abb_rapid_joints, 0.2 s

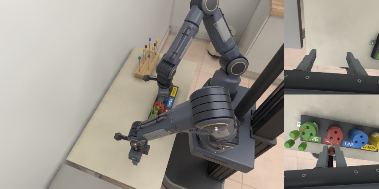R joints -21 44 25 109 -41 54 58, 352 30 182, 0 -2 -100, 26 -97 2, 14. L joints 11 20 -13 119 -24 36 -4, 360 344 146, 0 0 -100, 0 -100 0, 70. Torso joints 582. Base. Camera 252 635 1023, 19 -56 -80, -94 -35 2
T_ROB_R: MoveAbsJ [-21.1,43.6,24.8,108.7,-41.3,54.1,58.5], vmax, fine, tool0;
T_ROB_R: g_MoveTo 14.1;
T_ROB_L: MoveAbsJ [10.8,20.4,-13.3,118.7,-24.1,35.7,-3.8], vmax, fine, tool0;
T_ROB_L: g_MoveTo 70.0;
Set_torso [582.4];
Set_base [0.0,0.0,0.0];

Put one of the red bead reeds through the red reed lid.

T_ROB_R: MoveAbsJ [-21.1,43.7,24.7,108.8,-41.4,53.9,58.6], vmax, fine, tool0;
T_ROB_R: g_MoveTo 10.1;
Set_base [-0.2,-0.1,0.0];
